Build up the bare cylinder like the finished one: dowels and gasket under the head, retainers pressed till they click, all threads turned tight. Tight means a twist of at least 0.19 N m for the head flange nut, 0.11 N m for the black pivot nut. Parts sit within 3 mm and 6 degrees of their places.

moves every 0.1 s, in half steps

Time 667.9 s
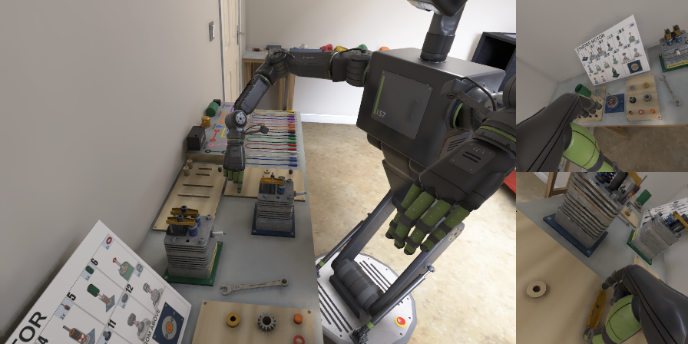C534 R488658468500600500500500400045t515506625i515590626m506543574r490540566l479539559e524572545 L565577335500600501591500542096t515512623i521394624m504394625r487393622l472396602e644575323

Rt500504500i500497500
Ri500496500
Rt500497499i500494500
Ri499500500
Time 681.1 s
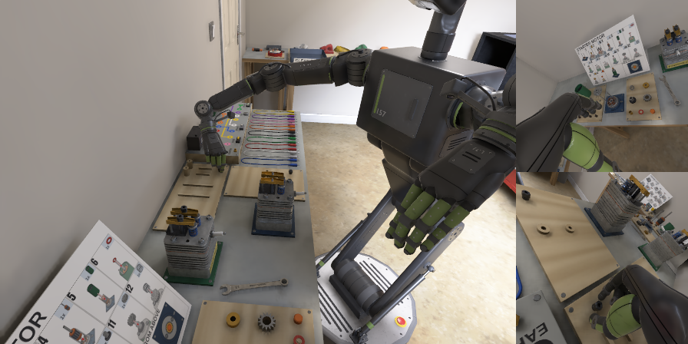C534 R468657490501600497542497409013t515527624i515566625m506543574r490540566l478539559e519581534 L565577335500600501591500542096t515512623i521394624m504394625r487393622l472396602e644575323

hold
Rt500505500
Rt499505500i500496500
Ri500496500
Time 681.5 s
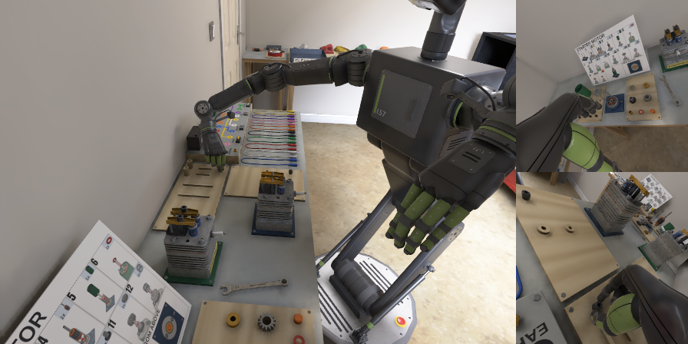C534 R468657490501600497542497409005t515532624i516562625m506543574r490540566l478539559e519581534 L565577335500600501591500542096t515512623i521394624m504394625r487393622l472396602e644575323

Rt500504500
Rt500501500i500499500
Rt501506498i501495498m500500499r500500499l500500499
Rt501510497i501491497m500500497r500500497l501500497
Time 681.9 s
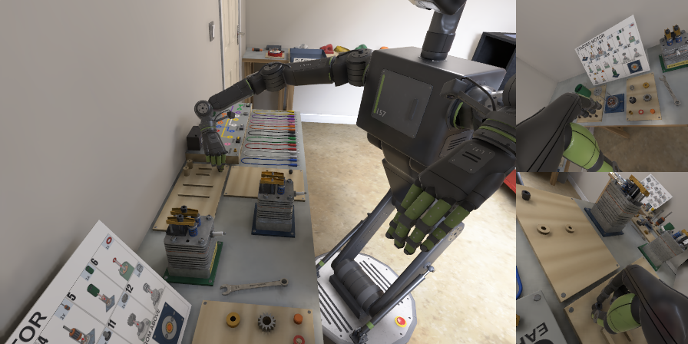C534 R468657490501600497542497409002t515534624i516560625m506543574r490540566l478539559e519581534 L565577335500600501591500542096t515512623i521394624m504394625r487393622l472396602e644575323

hold
Rt501510497i501491497m500500497r500500497
Rm500500497r500500497l501501498
Rm500500497l501501498
Rt501509497m500500497r500500497l500500498
Rm500500497r500500497l500500498
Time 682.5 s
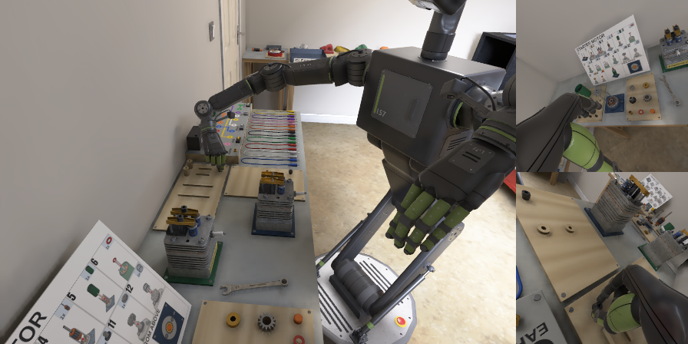C534 R468657490501600497542497409002t515535624i516560625m507544568r490540560l479540554e519581534 L565577335500600501591500542096t515512623i521394624m504394625r487393622l472396602e644575323

hold
Rm500500497r500501497l500501498
R502496498
Rm500500497l500501498
hold
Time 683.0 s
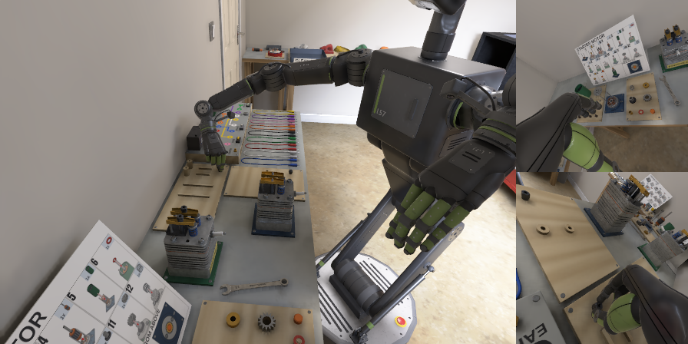C534 R468657490501600497542497409002t515535624i516559625m507544565r490541557l478541552e519581534 L565577335500600501591500542096t515512623i521394624m504394625r487393622l472396602e644575323

R502498500m500501498r500501499l500501499
hold
hold
R502492500r499502499
R502486500
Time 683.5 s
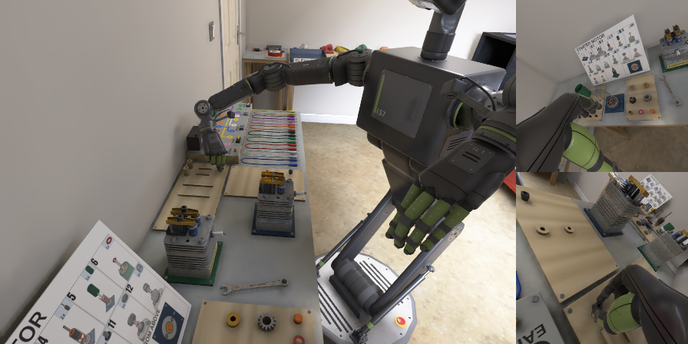C534 R468656490501600497542497409002t515535624i516560625m507545563r490542556l478542551e519581534 L565577335500600501591500542096t515512623i521394624m504394625r487393622l472396602e644575323

R502482502e494486502
R504482502
R502478502
R502476500
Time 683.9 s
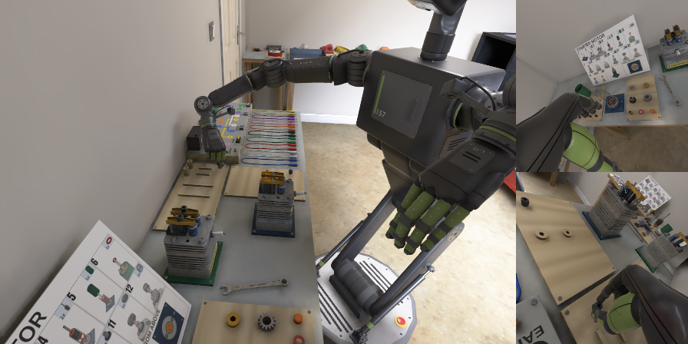C534 R468652490500600497542497409002t515535624i516559625m507545563r489543556l478542551e519578536 L565577335500600501591500542096t515512623i521394624m504394625r487393622l472396602e644575323

R502482500
hold
hold
hold
R504484498
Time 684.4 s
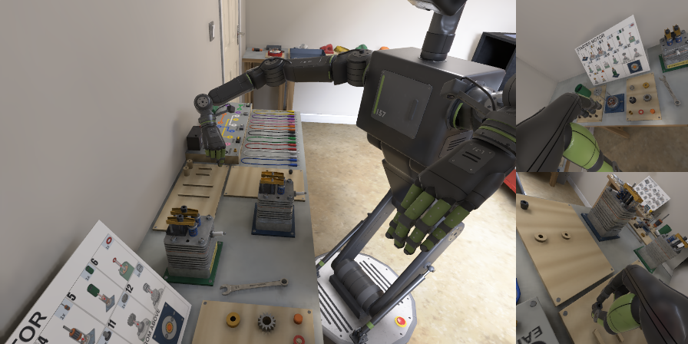C534 R468651490501600497542497409002t515535624i516559625m507545563r489543556l478542551e519577536 L565577335500600501591500542096t515512623i521394624m504394625r487393622l472396602e644575323

R508470494500498500500
R515460483500492500500
R527456467500484500500
R540456451500478500500
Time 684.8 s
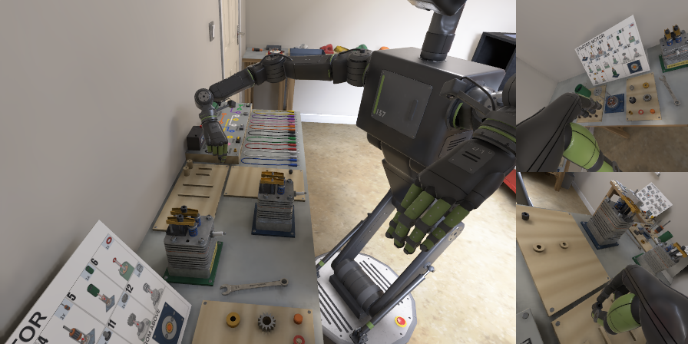C534 R471643486501600497548497412002t515535624i516559625m507545563r489543556l478542551e520574538 L565577335500600501591500542096t515512623i521394624m504394625r487393622l472396602e644575323

R548456438502474500500
R554454432502470500500e492478486
R556454430500470500500e487480480
R556456430500470500500e483480473
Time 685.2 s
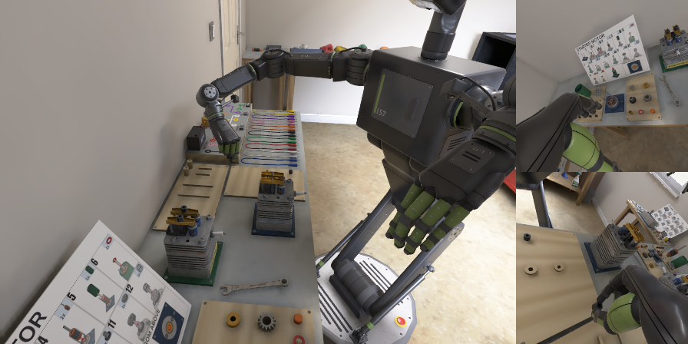C534 R482634472501600498565498424002t515535624i516559625m507545563r489543556l478542551e518569536 L565577335500600501591500542096t515512623i521394624m504394625r487393622l472396602e644575323

R556456430500470500500
R554454432500470500500
R556454432500470500500
R556454432500470500500e480484451
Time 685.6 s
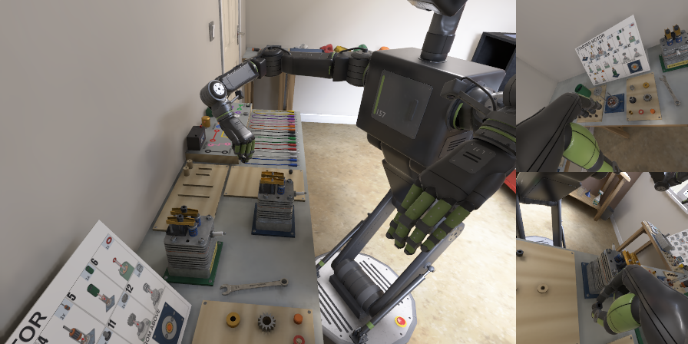C534 R494624457501600499581499441002t515535624i516559625m507545563r489543556l478542551e514566529 L565577335500600501591500542096t515512623i521394624m504394625r487393622l472396602e644575323

R556454430500470500500e480476447
R556454430500470500500
R556456432500470500500
R552456436500470500500
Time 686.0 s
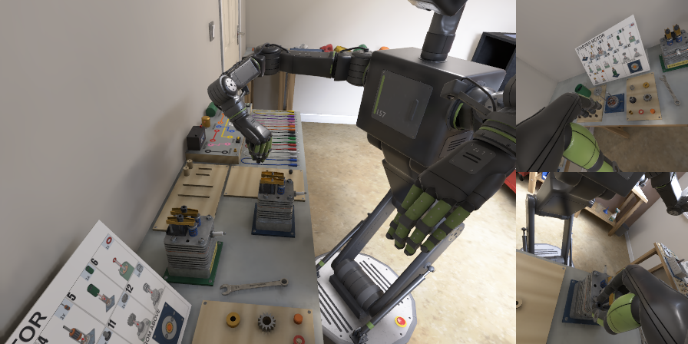C534 R506615442500600499592500461002t515535624i516559625m507545563r489543556l478542551e511562517 L565577334500600501591500542096t515512623i521394624m504394625r487393622l472396602e644575323

R550460438500472500500e490484430
R538482451500478500500e494490442
R527504467500484500500e497500456
R516520485e499506480
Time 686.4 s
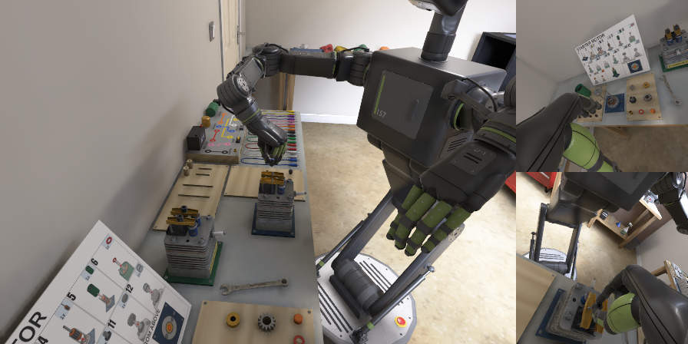C534 R514611430500600500597500478002t515535624i516559625m507545563r489543556l478542551e509560504 L565577334500600501591500542096t515512623i521394624m504394625r487393622l472396602e644575323

R504524498e500514496
R500516504e500512500
hold
hold
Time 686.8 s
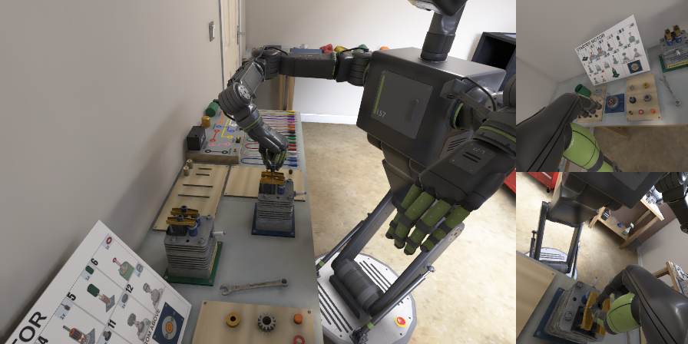C534 R515615430500600500598500478002t515535624i516559625m507545563r489543556l478542551e509561503 L565577335500600501591500542096t515512623i521394624m504394625r487393622l472396602e644575323

hold
R502502504
R502506504
R502506504
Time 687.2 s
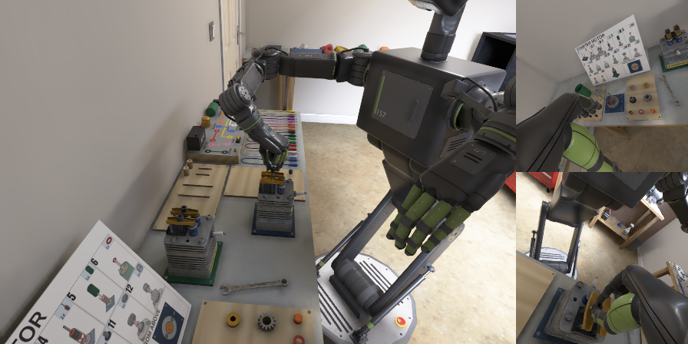C534 R515615430500600500598500478002t515535624i516559625m507545563r489543556l478542551e509562503 L565577334500600501591500542096t515512623i521394624m504394625r487393622l472396602e644575323

R500504504
R500506502
R502506502
R502502502
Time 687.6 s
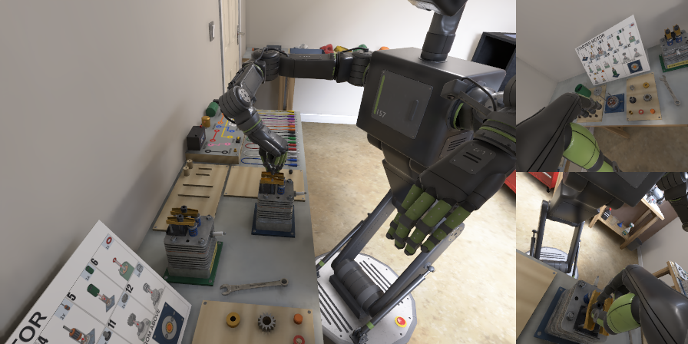C534 R515617430500600500598500478002t515535624i516559625m507545563r489543556l478542551e509563503 L565577334500600501591500542096t515512623i521394624m504394625r487393622l472396602e644575323

hold
hold
R502500502500516500500t501512497i501490497
R502500502500534500500t501514496i502488496
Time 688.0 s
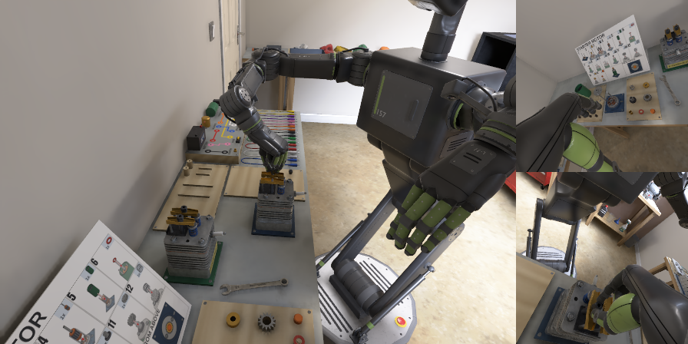C534 R515617430500600500595500470002t515535624i516559625m507545563r489543556l478542551e509563505 L565577334500600501591500542096t515512623i521394624m504394625r487393622l472396602e644575323

R502502504500552500500e506494548
R502502504500568500500t502514495i502488496
R502502504500584500500
R502502504498594500500e518480577
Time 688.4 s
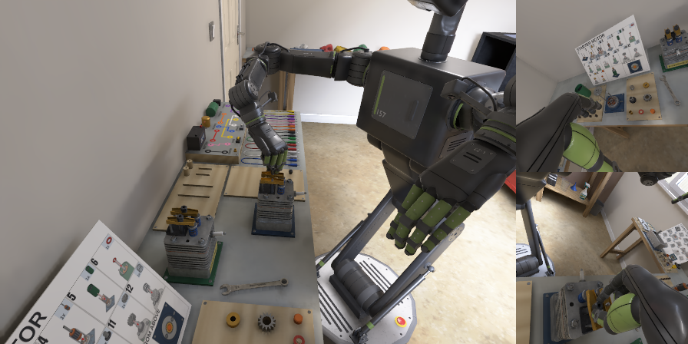C534 R515617430500600500567500425002t515535624i516559625m507545563r489543556l478542551e511561517 L565577334500600501591500542096t515512623i521394624m504394625r487393622l472396602e644575323

R502502504498592500500
R502502502498586500500e517460545
R502502502498578498500
R504500502498570498500
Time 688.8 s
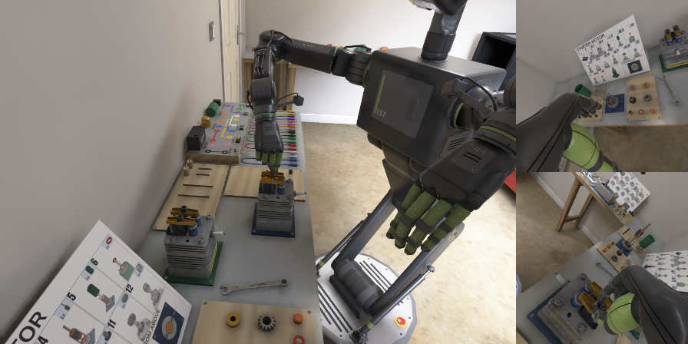C534 R515617430500600499511499401002t515535624i516559625m507545563r489543556l478542551e515553528 L565577335500600501591500542096t515512623i521394624m504394625r487393622l472396602e644575323

R504502502500564500500
R504502504500564500500e502502504
R504502504500568500500e496532502
R504502502500574500500
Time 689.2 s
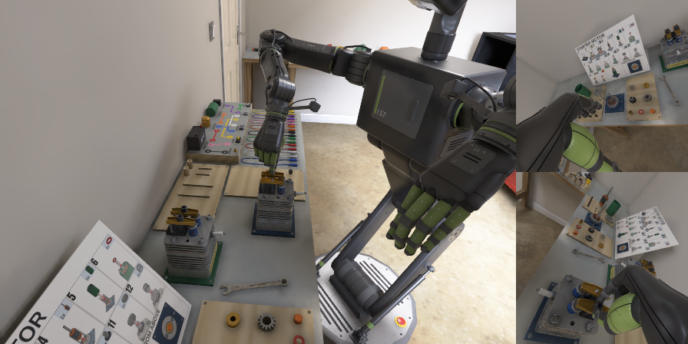C534 R515617430500600499463499407002t514535624i516559625m507545563r489543556l478542551e515553529 L565577334500600501591500542096t515512623i521394624m504394625r487393622l472396602e644575323

R502502502500582500500
R502502502498592500500
R504502502498600500500e477506417
R504502500500604500500
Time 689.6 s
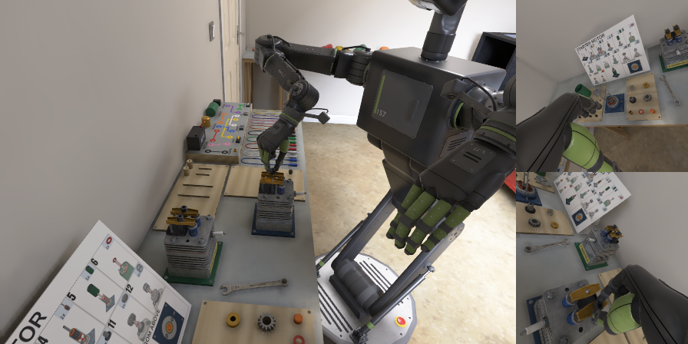C534 R515617430500600497412498452002t514535624i516559625m507545563r489543556l478542551e511555518 L565577335500600501591500542096t515512623i521394624m504394625r487393622l472396602e644575323

R504502500502602500500e484506384
R504502500502602500500e492494388
R504500500500594500500e505468396
R504500502500580502500t505513496e511452416
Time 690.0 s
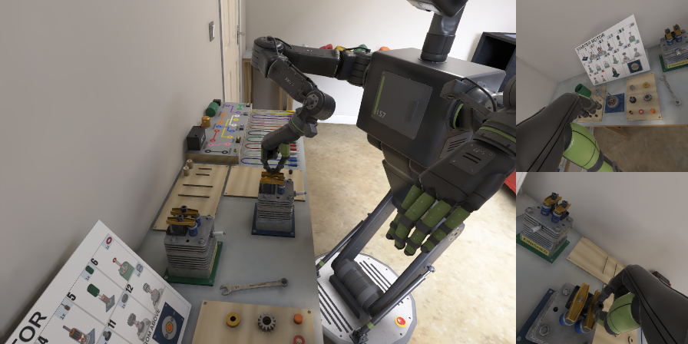C534 R515617430499600498402499521002t513536624i516559625m507545563r489543556l478542551e510553496 L565577334500600501591500542096t515512623i521394624m504394625r487393622l472396602e643576323

R502500502500556502500e512458442
R502500502502526500500
hold
R502500502
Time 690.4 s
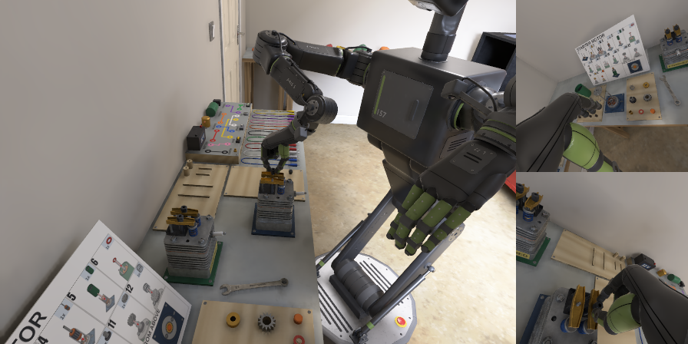C534 R515617430498600499408499538002t515536624i516559625m507545563r489543556l478542551e511547488 L565577334500600501591500542096t515512623i521394624m504394625r487393622l472396602e644575323

hold
R502500500500496500500t502506498i501493498
R504500500500492500500t499500500i500499500
R504500502500476500500t500498500i500502500
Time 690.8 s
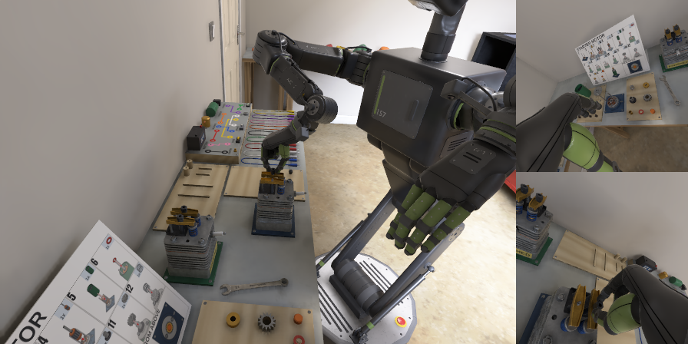C534 R516617430498600499406499533003t515535624i515561626m507545563r489543556l478542551e511547489 L565577334500600501591500542096t515512623i521394624m504394625r487393622l472396602e644575323

R502500502500454500500t500496500i500503500
R500498504500432500500i500501499e498486558
R500498506500410502500t500498500
R500498506500400500500e503496604
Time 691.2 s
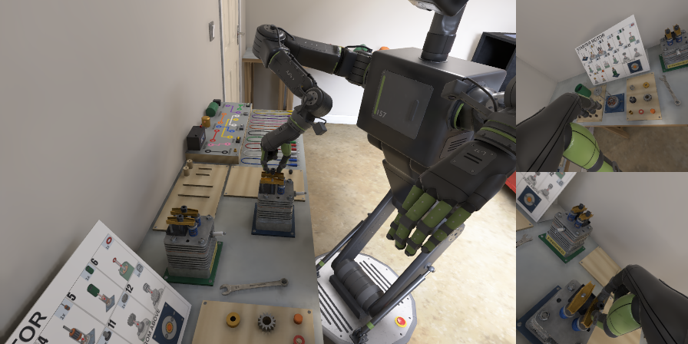C534 R516617430498600499403498478007t515532624i515563625m507545563r489543556l478542551e511545501 L565577334500600501591500542096t515512623i521394624m504394625r487393622l472396602e644575323

R500498506500396500500e511498610
R500498504498396500500t500499500m500500502r500499501l500499501
R500498504498400500500r500499502e523498585
R498498502500410500500t500498501m500499507r500498506l501498505e522476555
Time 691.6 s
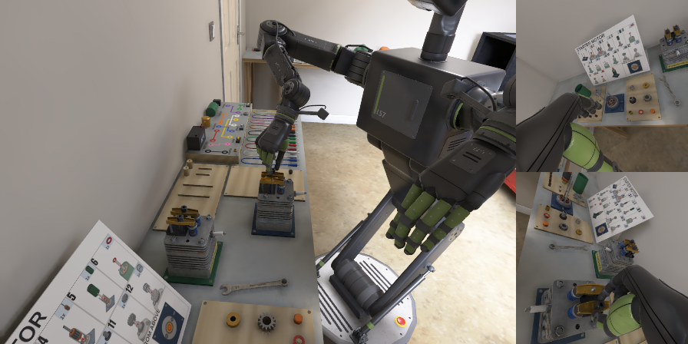C534 R516617431499600499445498416008t515531624i515564625m507545564r490542557l478541552e514545522 L565577335500600501591500542096t515512623i521394624m504394625r487393622l472396602e644575323

R498496502498428500500m500499504r500499504l501499503
R500494500498442500500
R500496502500448500500i500500501m500500502r500500502l500500502
R498496502500448500500
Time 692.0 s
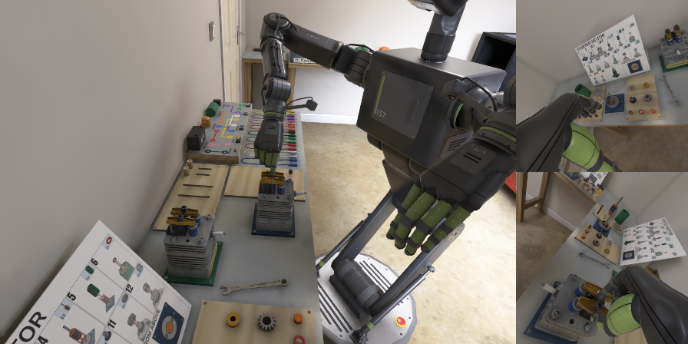C534 R515617430499600498486498401009t515530625i515564626m507544569r490541561l478540556e517540526 L565577334500600501591500542096t515512623i521394624m504394625r487393622l472396602e644575323

R500498502500448500500r500500502e492536506
R500500502500446502500m499500502r500500502l501500502e486566510
R500500504500446500500m499500502r500500502e486574504
R502498502500436500500m500500502r500500502e484580489
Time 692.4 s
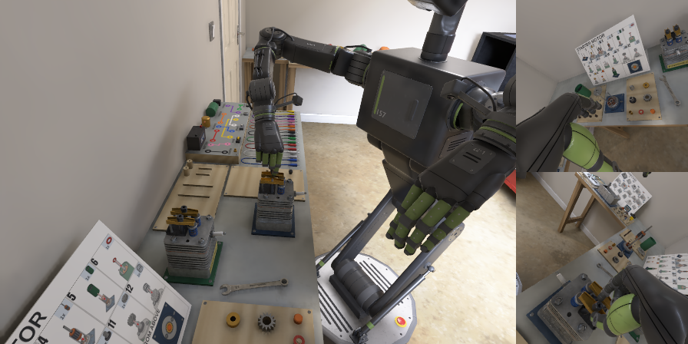C534 R515617430500600499526499403009t515530625i515564626m506544571r490541564l479540558e515551527 L565577335500600501591500542096t515512623i521394624m504394625r487393622l472396602e644575323

R502498502500418500500m500500502r500500502l500500502e481578467
R502498502500406500500m500500502
R502498500500400500500m500500502r500499501
R502496498500400502500
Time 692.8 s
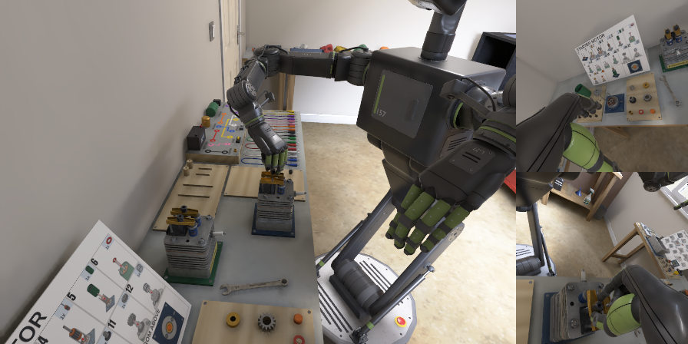C534 R515617430501600499582499443009t515530625i515564626m506543574r490540566l478540560e511563517 L565577334500600501591500542096t515512623i521394624m504394625r487393622l472396602e644575323

R502498500500414502500e487504418
R500498502500436500500
R500498504500468500500
hold
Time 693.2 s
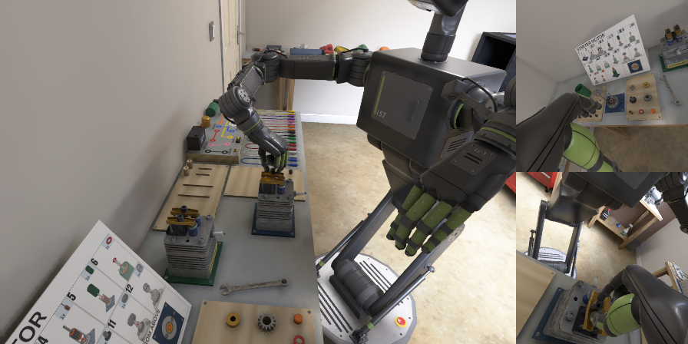C534 R515617430501600499598499478009t515530625i515564626m506543574r490540566l478540560e509564504 L565577334500600501591500542096t515512623i521394624m504394625r487393622l472396602e644575323

R500498504
hold
hold
hold
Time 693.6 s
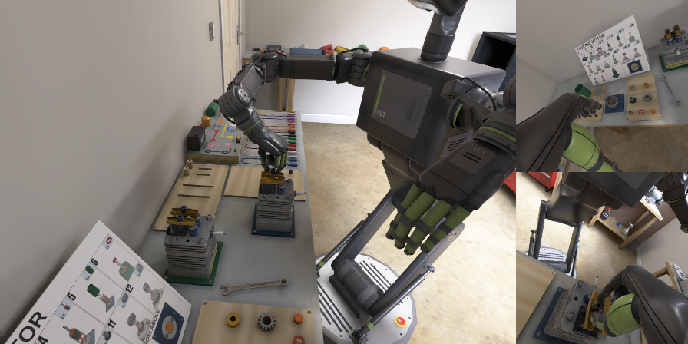C534 R515617430501600499597499478009t515530625i515564626m506543574r490540566l478540560e509564504 L565577334500600501591500542096t515512623i521394624m504394625r487393622l472396602e644575323

hold
R500500504
hold
hold
hold
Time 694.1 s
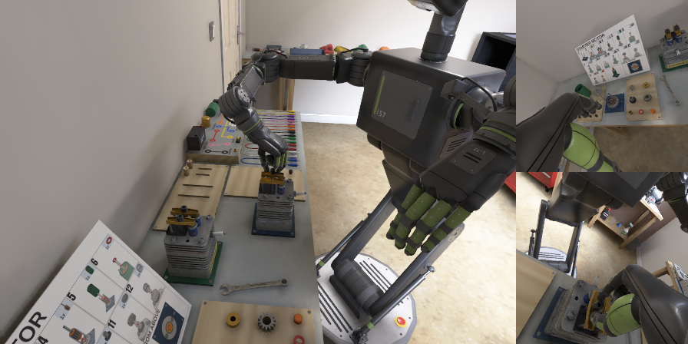C534 R515617430501600499597499478009t515530625i515564626m506543574r490540566l478540560e509564504 L565577334500600501591500542096t515512623i521394624m504394625r487393622l472396602e644575323

R500498502500510500500t500506500i500493500
R500498502500518500500
R502498504500514500500t501506500i501492500
R502498504500510502500t500504500i500497499
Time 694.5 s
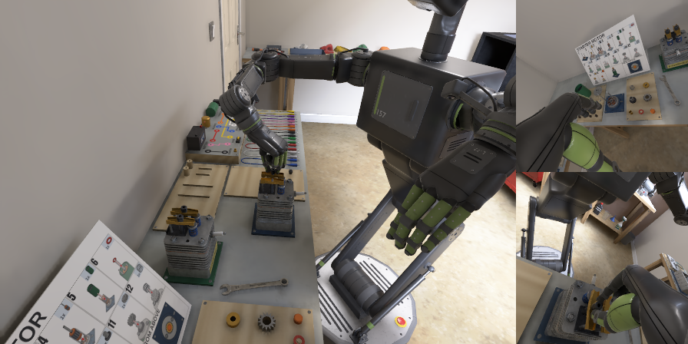C534 R515617430501600499595499469003t514534625i515559627m506543574r490540566l478540560e509564506 L565577334500600501591500542096t515512623i521394624m504394625r487393622l472396602e644575323

R500498504500528502500t501507498i501491497
R500500504500554500500t502512496i503486495m500500497r500500497l501500498e506492550
R500500506498578500500t502516494i503482493
R500498506498592500500m500500497r500500497l501500497
